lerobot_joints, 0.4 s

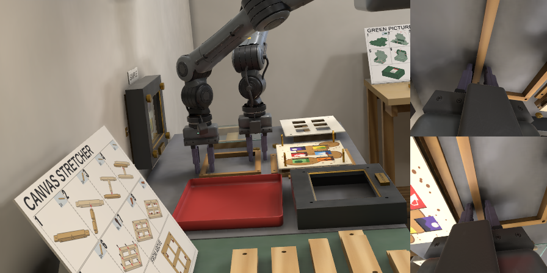R joints 74 -11 -120 66 -59 -4 79, 409 78 895, 0 0 -100, 100 1 0, 30. L joints 72 15 -110 54 -60 0 42, 558 168 894, 0 0 -100, -100 -1 0, 30. Torso joints 594. Base. Camera 358 1791 1349, 11 -97 -22, -99 -9 -10
{"right_j1.pos": 73.7, "right_j2.pos": -10.7, "right_j3.pos": -120.4, "right_j4.pos": 65.8, "right_j5.pos": -59.1, "right_j6.pos": -4.3, "right_j7.pos": 79.3, "right_grip.pos": 32, "left_j1.pos": 72.1, "left_j2.pos": 15.2, "left_j3.pos": -110.4, "left_j4.pos": 53.7, "left_j5.pos": -59.9, "left_j6.pos": 0.3, "left_j7.pos": 42.0, "left_grip.pos": 32, "t1.pos": 594.0, "forward.pos": 0.0, "left.pos": 0.0, "turn_left.pos": 0.0}

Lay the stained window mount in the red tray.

{"right_j1.pos": 75.1, "right_j2.pos": -9.9, "right_j3.pos": -119.2, "right_j4.pos": 68.0, "right_j5.pos": -60.3, "right_j6.pos": -4.4, "right_j7.pos": 80.2, "right_grip.pos": 32, "left_j1.pos": 73.4, "left_j2.pos": 16.5, "left_j3.pos": -109.5, "left_j4.pos": 56.3, "left_j5.pos": -61.3, "left_j6.pos": -0.3, "left_j7.pos": 42.7, "left_grip.pos": 32, "t1.pos": 594.2, "forward.pos": 0.0, "left.pos": 0.0, "turn_left.pos": 0.0}
